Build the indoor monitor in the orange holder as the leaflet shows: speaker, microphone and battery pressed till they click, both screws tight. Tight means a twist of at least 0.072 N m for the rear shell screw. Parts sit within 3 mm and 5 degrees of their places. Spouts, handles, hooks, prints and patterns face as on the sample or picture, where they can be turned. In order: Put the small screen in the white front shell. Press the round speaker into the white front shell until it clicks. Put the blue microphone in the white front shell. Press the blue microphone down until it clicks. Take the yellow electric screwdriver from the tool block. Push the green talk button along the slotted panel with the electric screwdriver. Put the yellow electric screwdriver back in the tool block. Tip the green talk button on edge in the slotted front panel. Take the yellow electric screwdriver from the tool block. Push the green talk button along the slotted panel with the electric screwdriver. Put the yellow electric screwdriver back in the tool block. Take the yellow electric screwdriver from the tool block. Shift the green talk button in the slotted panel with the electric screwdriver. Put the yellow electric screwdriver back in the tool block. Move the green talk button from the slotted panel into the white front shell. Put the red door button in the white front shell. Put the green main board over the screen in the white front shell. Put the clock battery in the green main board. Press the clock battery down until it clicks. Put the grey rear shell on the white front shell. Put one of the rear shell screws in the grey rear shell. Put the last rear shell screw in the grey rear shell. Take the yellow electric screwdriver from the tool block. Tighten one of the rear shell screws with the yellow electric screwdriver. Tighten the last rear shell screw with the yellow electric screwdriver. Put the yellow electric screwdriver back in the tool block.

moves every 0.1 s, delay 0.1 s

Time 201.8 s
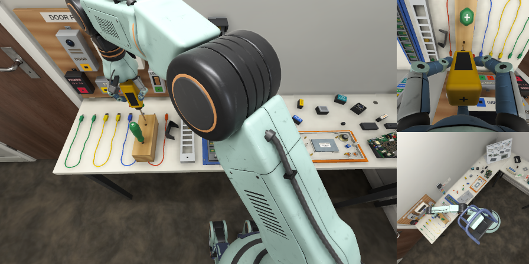C558 R448606352503600504408501539040t500471645i526515646m478514645e507534287

R521500504509476492500
R520502504508477491500
R518502504508477491500
R516503503507477490500
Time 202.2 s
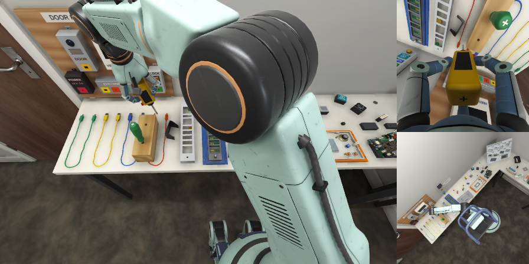C558 R457607355510598519401509505040t500471645i526515646m478514645e512527282

R515504500507478489500
R512506499507478488500
R510508498506478487500i465475475m529482482
R508510496505479486500
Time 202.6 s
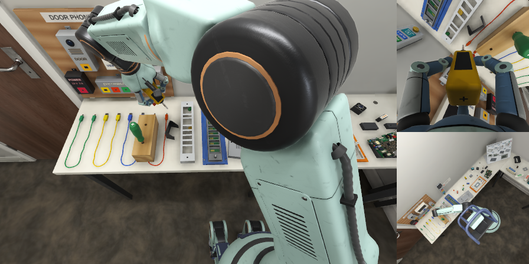C558 R463609355517593533408527473040t500471645i526515646m479514645e514523279

R506511495505479485500
R504512493505480485500
R502514492504480484500
R501515492504481483500
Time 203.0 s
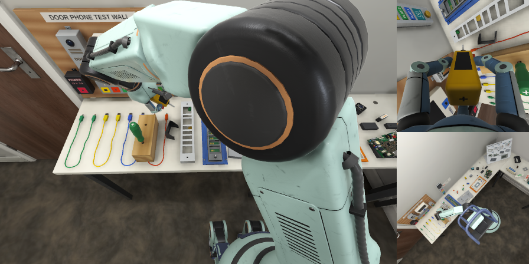C558 R466613354524586545426546451040t500471645i526515646m478514645e513523276

R502517494504482483500
R504522499503483484500
R506526504502486486500m528482483
R507524510501492492500
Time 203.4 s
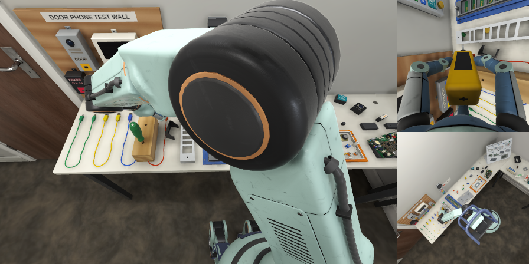C558 R467623352530576557459565436040t500471645i526515646m478514645e507526277

R508520513500497497500
R507513511
R505509508
R502504504
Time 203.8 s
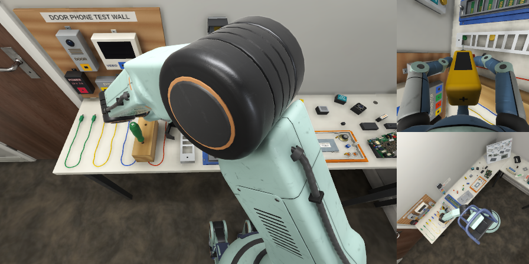C559 R470630356531574559465567434040t500471645i526515646m478513645e506529280

Rt501529485i465474474m527483483
R500500500
hold
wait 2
R501502500501500500500
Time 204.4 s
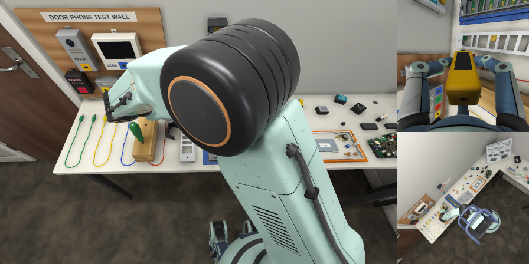C558 R471631358531574559465567434040t500471645i526515646m478513645e506530281

R503505501502501500500
R504507504
R504508507t501530484i464474473m526483484
R504509508
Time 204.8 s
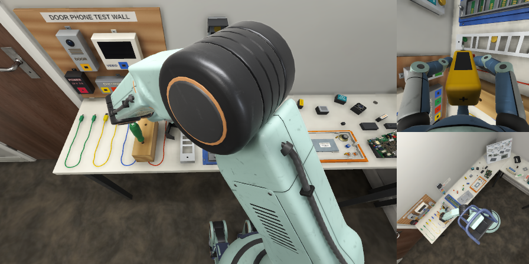C558 R472634359532573560465568436040t500471645i526515646m478513645e505531282

R504509508
R503508507
R503507506
R503505504
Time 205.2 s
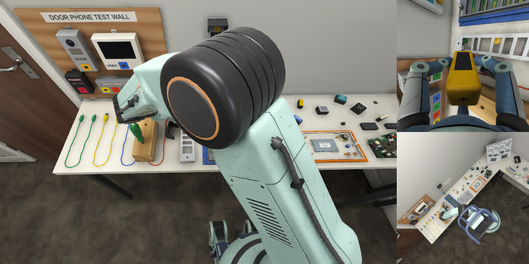C558 R474638362532573560465568436040t500471645i526515646m478513645e505534285

R503502502
R503500500
R503500500
R502500500t501530484m525483485
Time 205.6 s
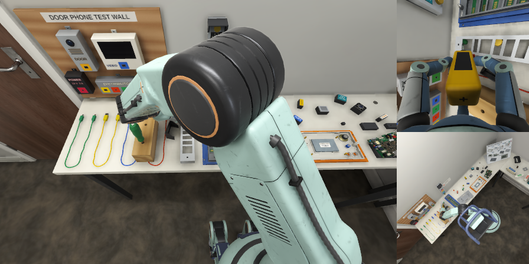C558 R475639363532573560465568436040t500471645i526515646m478513645e505534286

R502499500
R502499500
hold
R501500500
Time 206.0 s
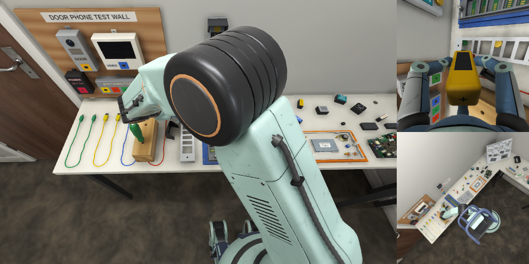C558 R476639363532573560465568436040t500471645i526515646m478513645e506534286

R501499500
R502499500
hold
hold
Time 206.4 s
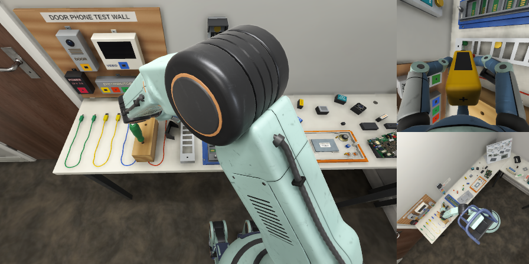C558 R476639363532573560465568436040t500471645i526515646m478513645e506533286

Rt501530483i464473472m524483486
hold
hold
Rt501530484i465473473m524484486
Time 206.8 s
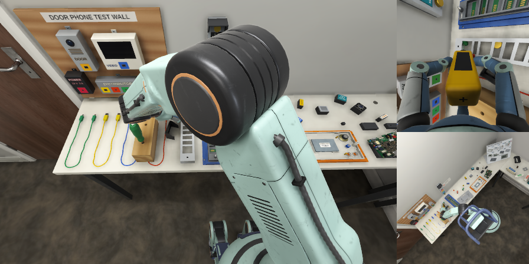C558 R476639363532574560464568436040t500471645i526515646m478513645e506533285

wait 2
R501500499
R501500499500499500500
hold
R501500500
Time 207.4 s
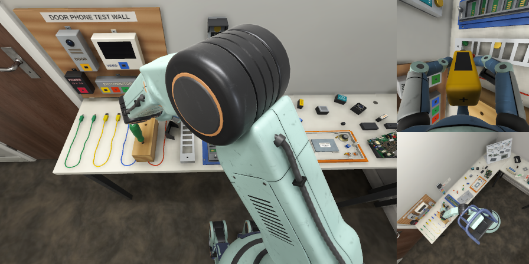C558 R476639363531574560465568435040t500471645i526515646m478513645e506533285

R502500499
hold
R501499499
R501499498t501530484m523484487
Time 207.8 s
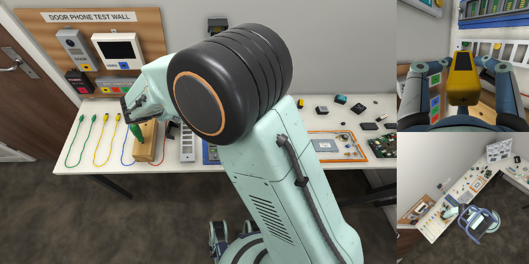C558 R477639363531574560465568435040t500471645i526515646m478513645e507533285

hold
R500500498
R500500497
R500499497
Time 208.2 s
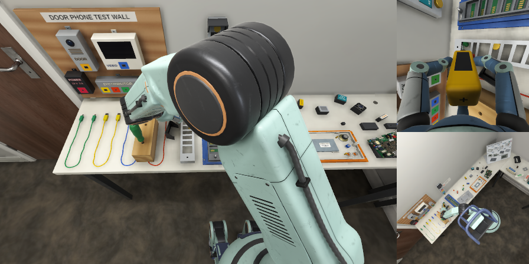C558 R477639362531574560465568435040t500471645i526515646m477513645e507532285

R500499498
R500500498
hold
hold
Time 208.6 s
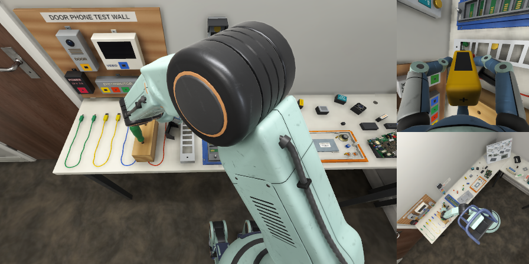C558 R477639361531574560465568435040t500471645i526515646m477513645e507532285

Rt501530485m523485488
hold
hold
Rt501530484i465472472
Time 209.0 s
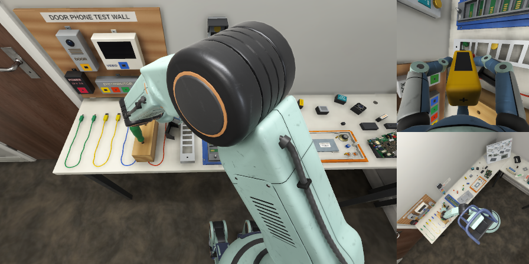C558 R477639361531574560465568435040t500471645i526515646m477513645e507532285

hold
R500499499499499500500
R501499498t501530485i466472473
R501499498
R501500498t501530485m523485488
